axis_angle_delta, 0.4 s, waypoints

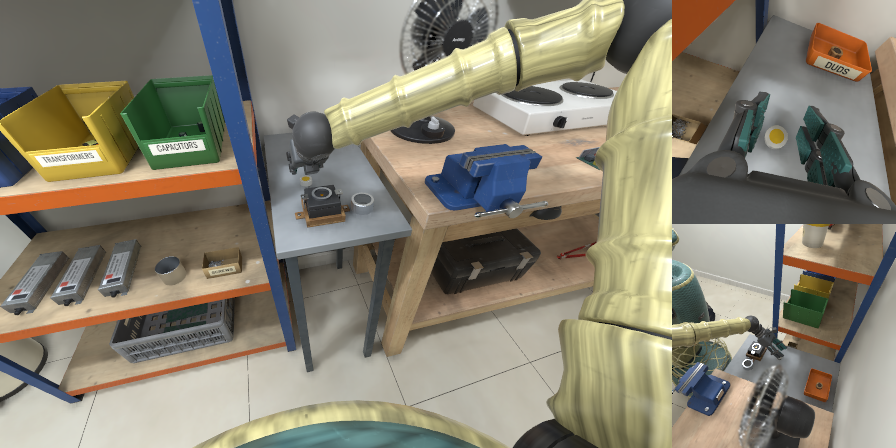R 803 -92 65, 75 3 -66, 4 -100 0, 48. Base. Camera 131 -20 450, 72 -17 -67, -23 -97 0

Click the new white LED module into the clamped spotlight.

position: 0.1 0.0 -2.6; rotation: -0.07 1.00 0.06 0.1
base: 0.0 0.0 0.0
